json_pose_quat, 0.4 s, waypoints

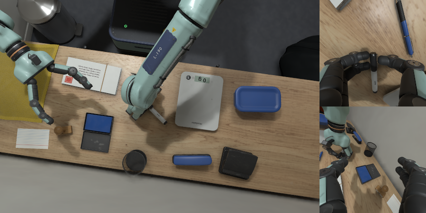R 764 -119 205, 60 69 -40, 80 -51 31, 138, tips 0 -81 176, 15 80 178, -15 79 178. L 716 109 3, 0 0 -100, -81 59 0, 17, tips 0 23 159, 15 -16 160, -15 -17 160. Camera 819 183 945, -11 -2 -99, -14 99 0
{"right": {"position": [0.764, -0.119, 0.205], "rotation": [0.137, -0.689, -0.477, -0.528], "gripper": 0.138, "thumb": [0.000, -0.081, 0.176], "index": [0.015, 0.080, 0.178], "middle": [-0.015, 0.079, 0.178]}, "left": {"position": [0.716, 0.109, 0.003], "rotation": [0.000, 0.453, -0.891, -0.001], "gripper": 0.017, "thumb": [0.000, 0.023, 0.159], "index": [0.015, -0.016, 0.160], "middle": [-0.015, -0.017, 0.160]}}

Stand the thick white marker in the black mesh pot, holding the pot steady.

{"right": {"middle": [-0.015, 0.080, 0.178]}, "left": {"position": [0.716, 0.109, 0.006], "rotation": [0.001, 0.455, -0.890, -0.001], "gripper": 0.001, "thumb": [0.000, 0.015, 0.156], "index": [0.015, -0.010, 0.158], "middle": [-0.015, -0.011, 0.158]}}
